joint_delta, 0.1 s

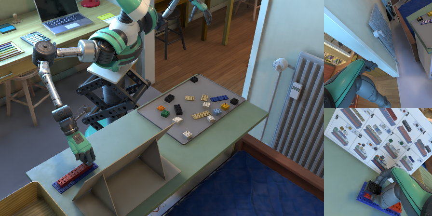R joints 80 133 -90 98 118 -37 -22, 240 -696 58, 0 1 -100, 91 -41 0, 25, tips 15 25 124, 24 65 126, 6 66 125, -10 43 56, -22 42 51. L joints 6 56 56 129 75 -110 10, 362 436 212, 0 0 -100, -100 0 0, 96, tips 15 12 123, 21 -106 124, 4 -106 125, -13 -107 122, -28 -104 102. Torso joints 171. Base. Camera 876 -1442 1115, -29 71 -64, 92 38 1

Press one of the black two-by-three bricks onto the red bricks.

R515504484502505504481485t504534487i497479492m500485493r500500500l500500500 B500500500
